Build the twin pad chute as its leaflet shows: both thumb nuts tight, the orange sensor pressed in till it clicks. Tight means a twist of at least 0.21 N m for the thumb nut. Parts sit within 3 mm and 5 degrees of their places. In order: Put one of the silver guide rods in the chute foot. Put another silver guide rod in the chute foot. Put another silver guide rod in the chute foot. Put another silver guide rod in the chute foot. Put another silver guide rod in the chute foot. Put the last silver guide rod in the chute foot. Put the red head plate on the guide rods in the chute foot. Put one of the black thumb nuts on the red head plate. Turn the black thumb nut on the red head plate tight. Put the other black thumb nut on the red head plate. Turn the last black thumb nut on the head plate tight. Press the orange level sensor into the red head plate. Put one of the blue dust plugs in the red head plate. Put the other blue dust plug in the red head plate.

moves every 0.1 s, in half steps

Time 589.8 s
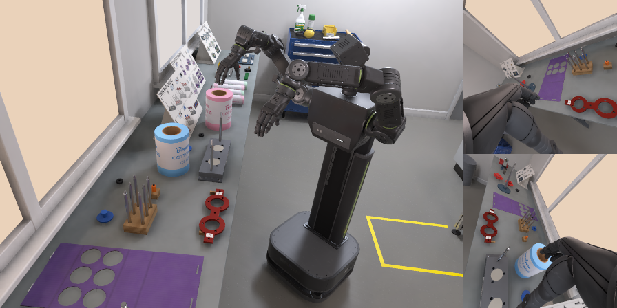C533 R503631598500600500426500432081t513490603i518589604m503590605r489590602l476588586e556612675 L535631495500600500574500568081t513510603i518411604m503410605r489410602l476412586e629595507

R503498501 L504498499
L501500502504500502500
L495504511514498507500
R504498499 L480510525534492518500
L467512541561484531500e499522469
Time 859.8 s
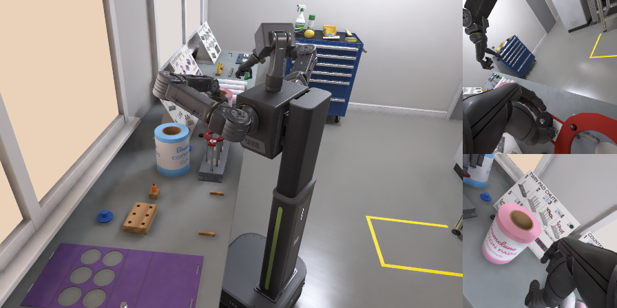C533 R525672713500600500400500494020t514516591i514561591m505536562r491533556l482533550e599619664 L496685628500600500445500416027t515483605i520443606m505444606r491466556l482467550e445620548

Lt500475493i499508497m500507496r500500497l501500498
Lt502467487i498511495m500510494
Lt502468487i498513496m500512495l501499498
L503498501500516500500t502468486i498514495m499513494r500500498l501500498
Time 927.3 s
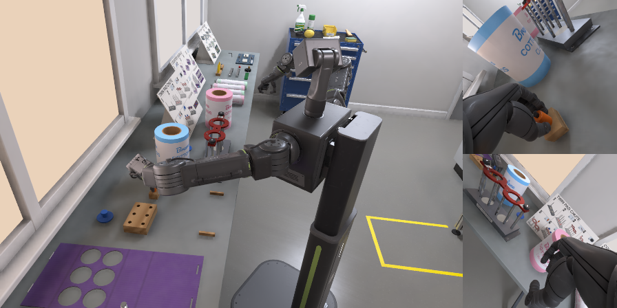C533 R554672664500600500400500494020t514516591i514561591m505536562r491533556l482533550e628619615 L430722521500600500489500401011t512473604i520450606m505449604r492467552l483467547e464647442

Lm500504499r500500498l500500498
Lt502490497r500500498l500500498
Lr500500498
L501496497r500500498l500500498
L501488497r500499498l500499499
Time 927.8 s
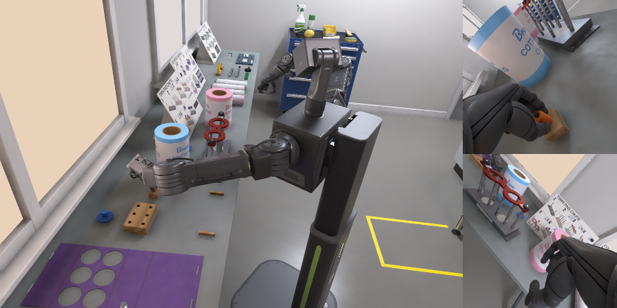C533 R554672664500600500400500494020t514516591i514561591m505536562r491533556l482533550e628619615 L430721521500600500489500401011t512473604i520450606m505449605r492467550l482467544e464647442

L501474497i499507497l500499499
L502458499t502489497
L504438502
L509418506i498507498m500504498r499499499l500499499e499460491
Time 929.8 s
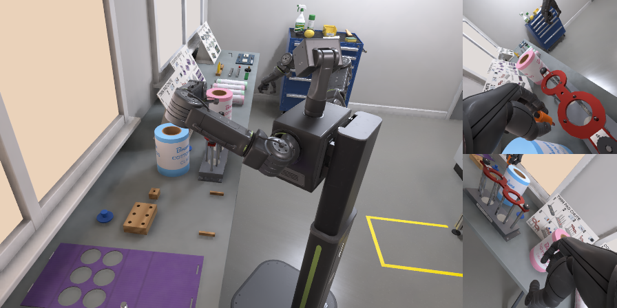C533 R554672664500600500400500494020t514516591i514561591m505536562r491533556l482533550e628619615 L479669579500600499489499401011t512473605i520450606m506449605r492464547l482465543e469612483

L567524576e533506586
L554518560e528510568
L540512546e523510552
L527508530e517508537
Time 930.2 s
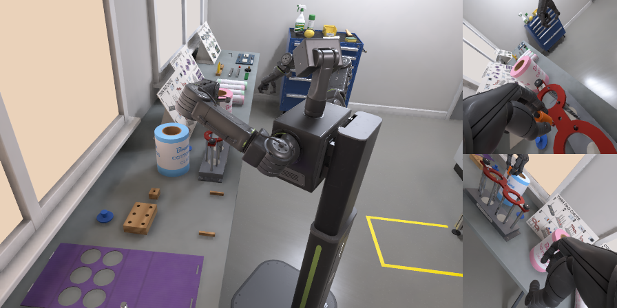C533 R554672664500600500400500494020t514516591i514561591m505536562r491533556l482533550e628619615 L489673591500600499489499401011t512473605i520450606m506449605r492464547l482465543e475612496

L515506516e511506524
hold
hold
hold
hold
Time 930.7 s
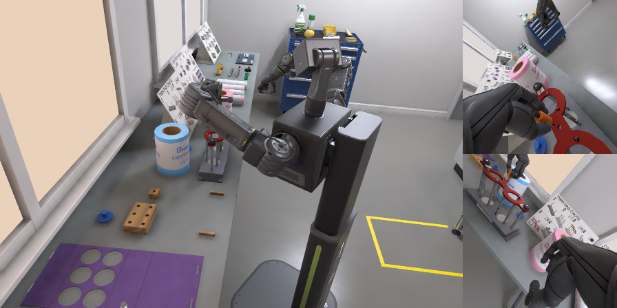C533 R554672664500600500400500494020t514516591i514561591m505536562r491533556l482533550e628619615 L491674594500600500489500401011t512473605i520450606m506449605r492464547l482465543e476613499

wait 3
L501498494
Lt503488496i498508497m499504499
hold
hold
L501500497
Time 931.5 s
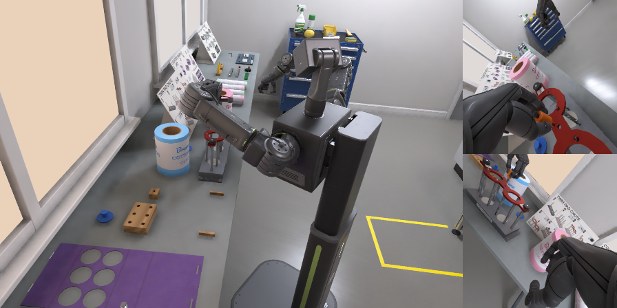C533 R554672664500600500400500494020t514516591i514561591m505536562r491533556l482533550e628619615 L491674594500600500489500401011t513473605i520450606m505449605r492464547l482465543e476613498

L502504496502500499500
L502508496
L501512494
L499512496
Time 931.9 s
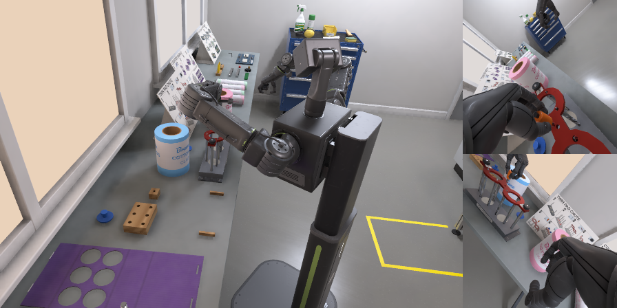C533 R554672664500600500400500494020t514516591i514561591m505536562r491533556l482533550e628619615 L491675594500600501489501401011t513473605i520450606m505449605r492464547l482465543e475613498

L499512496
L501512497
L501514497
L501514497
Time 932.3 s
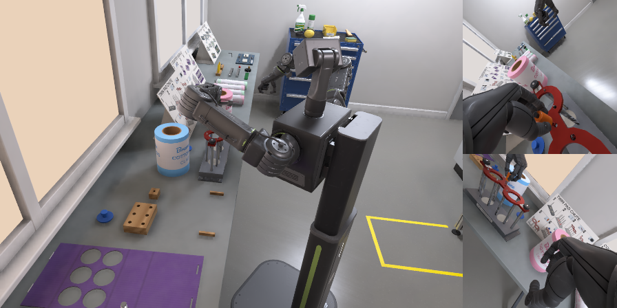C533 R554672664500600500400500494020t514516591i514561591m505536562r491533556l482533550e628619615 L491678594500600501489501401011t513473605i520450606m505449605r492464547l482465543e475614499

L501512497
L502510496
L502508496
hold
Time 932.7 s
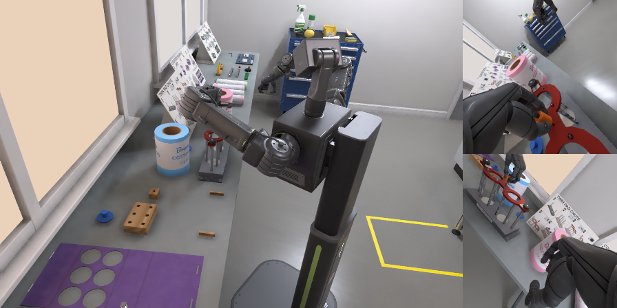C533 R554672664500600500400500494020t514516591i514561591m505536562r491533556l482533550e628619615 L491680594500600501489501401011t513473604i520450606m505449605r492464547l482465543e475615499

Lt501488497i499509497
hold
hold
L501506497t502483494i498511496m500506497
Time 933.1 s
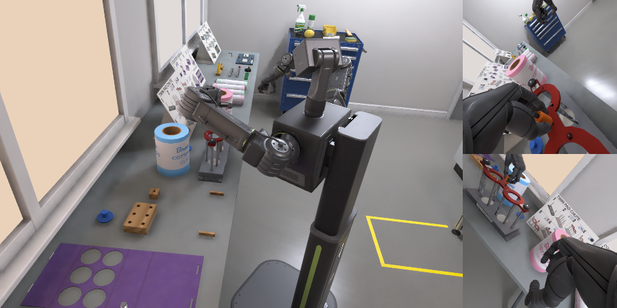C533 R554672664500600500400500494020t514516591i514561591m505536562r491533556l482533550e628619615 L491680594500600501489501401011t512473605i521450606m505449605r492464547l482465543e475616499

L501512497m500505497
L501518497t503483494i497511496m500507497
L501520497
L501520497
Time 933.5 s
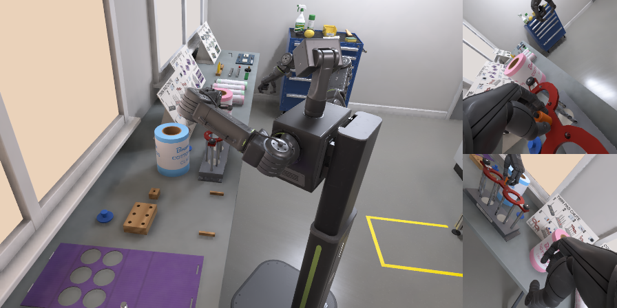C533 R554672664500600500400500494020t514516591i514561591m505536562r491533556l482533550e628619615 L491683594500600501489501401010t512472605i520450606m505449605r492464547l482465543e475617500

L501520497
L501518497e503508508
L501522497e503508508
L501524497t504482494i498512496e501510504
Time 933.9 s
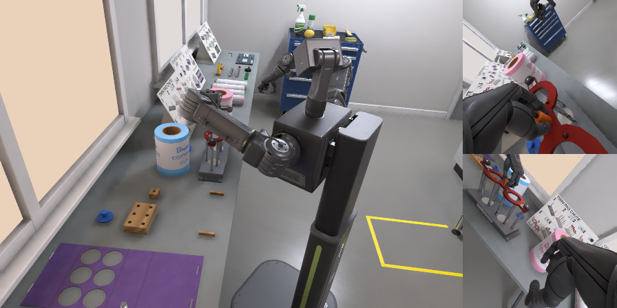C533 R554672664500600500400500494020t514516591i514561591m505536562r491533556l482533550e628619615 L491684594500600501490502401010t512473604i520451605m505450604r492464547l482465543e475617500

L499524496t504480493i498513495e500512507
L499524496t503478492i498511496m500508497e499514506
Le500512507
Li498511496
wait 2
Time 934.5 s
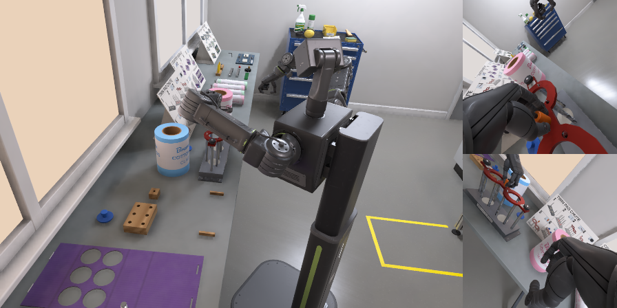C533 R554672664500600500400500494020t514516591i514561591m505536562r491533556l482533550e627618615 L491685594500600502490502401009t511473604i520452605m505450604r492464547l482465543e475618500

L501518497
L501512497
L501504497
L501496497
L501492497499502498500
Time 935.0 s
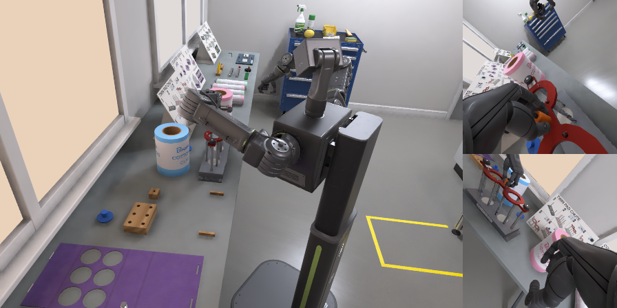C533 R554672664500600500400500494020t514516591i514561591m505536562r491533556l482533550e627618615 L491684594500600501490501401010t511473604i521451605m505450605r492464547l482465543e475618500

L501488497
Lt503480493
Lt503482494i498510497m500507497
Lt502483494i498509497
Lt502485495m500506497
Lt501487496i498508497m500505498
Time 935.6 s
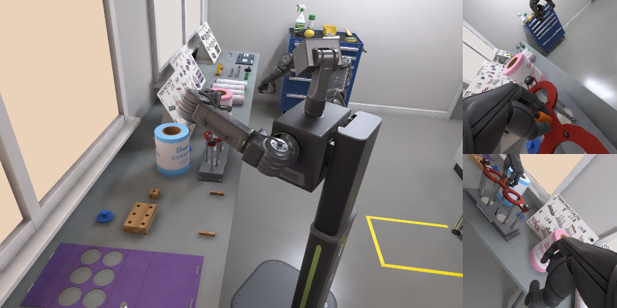C533 R554672664500600500400500494020t514516591i514561591m505536562r491533556l482533550e628618615 L491684594501600500489501401010t512473605i521451606m505450605r492464547l482465543e475618500

Lt501488496i498507497m500504498
Lt501494498i499503499m500502499
Lt500499500i500500501m500501500
Lt500501500i500499500m500499500
Lt500501500i500499500m500498500
Lt500501499i500498499m500498499
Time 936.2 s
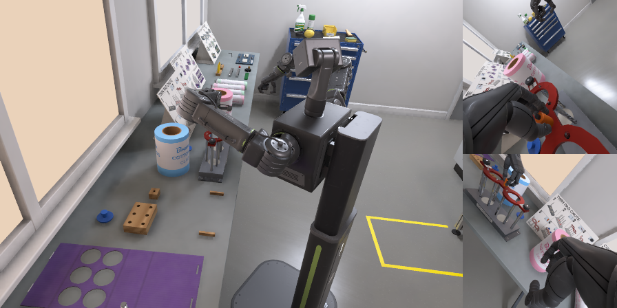C533 R554672664500600500400500494020t514516591i514561591m505536562r491533556l482533550e628618615 L491683594501600501489501401014t512475605i521450606m505448606r492464547l482465543e475617500

Lt500502500i500497500m500497500
Lt500507500i499490499m500492500r500500502l500501503
Lt501507500r500501503
Lt501505500r500502506l501502505
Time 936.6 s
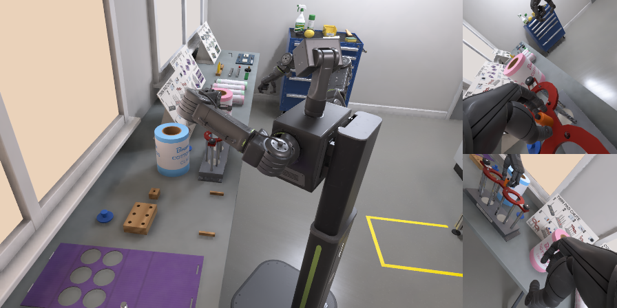C533 R554672664500600500400500494020t514516591i514561591m505536562r491533556l482533550e628618615 L491683594501600501489501401026t512481605i520442605m505441605r492465549l482466545e475617500

Ll500501503
Lm501499500r500500503l500500502
Lr500500502l500500501
Lr500500502l500500501
Ll500500501
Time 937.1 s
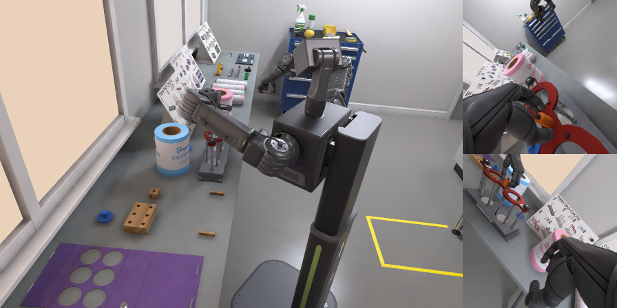C533 R554672664500600500400500494020t514516591i514561591m505536562r491533556l482533550e628618615 L491683594501600501489501401031t513483605i520439605m506439605r492466555l482467549e475617500

Ll500500501
Lr500500501
hold
Ll501500501
L501496497
L501488497
L501476494t500502500i500498500m500498500
L501454494t500504500i500496500m500496500e506476494
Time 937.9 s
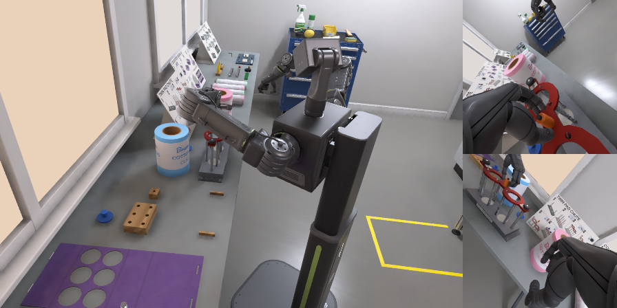C533 R554672664500600500400500494020t514516591i514561591m505536562r491533556l482533550e628618615 L491682594501600501489501401031t513483605i520439605m506439605r492466556l482467550e475617499

L497438492500498500500e505470489
L484442479500494500500
L469460463500488500500
L448480439500480500500
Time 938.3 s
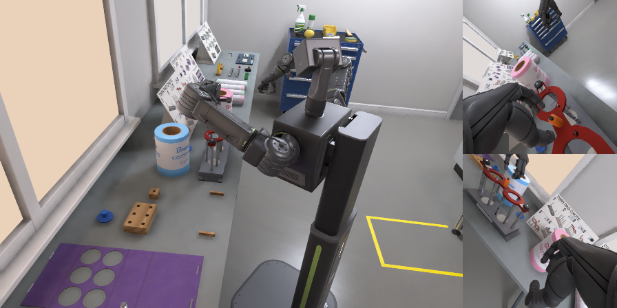C533 R554672664500600500400500494020t514516591i514561591m505536562r491533556l482533550e628618615 L489673591501600501492501400038t512486605i520435605m506435605r492466556l482467550e474612495

L429492418500472500500e480472427
L412496400500466500500e479470411
L402498388498462501500e483472401
L396498382498460501500e484480396
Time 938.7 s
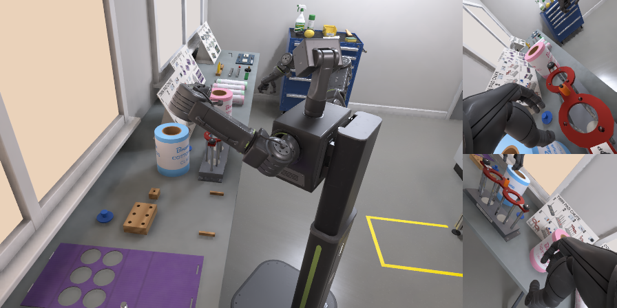C533 R554672664500600500400500494020t514516591i514561591m505536562r491533556l482533550e628619615 L475672576501600501510501401039t512486605i520435605m506435605r492466556l482467550e471606480

L393498379498460501500e482500392
L393498379498458501500e479518389
L391500378497458499500e480538386
L391502378497458499500
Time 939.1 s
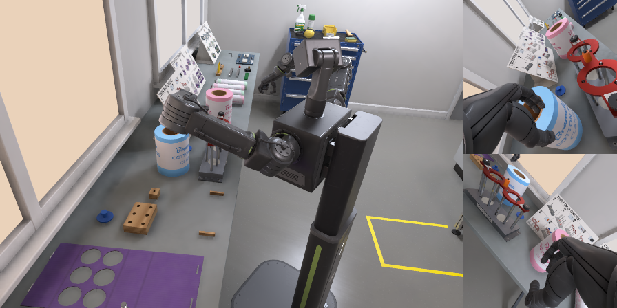C533 R554672664500600500400500494020t514516591i514561591m505536562r491533556l482533550e628619615 L456671556500600501534501406039t512486605i520435605m506435605r492466556l482467550e467608461

L388504375498458501500
L382512369498458501500e500548399
L378524362498458501500
L372544357498460501500
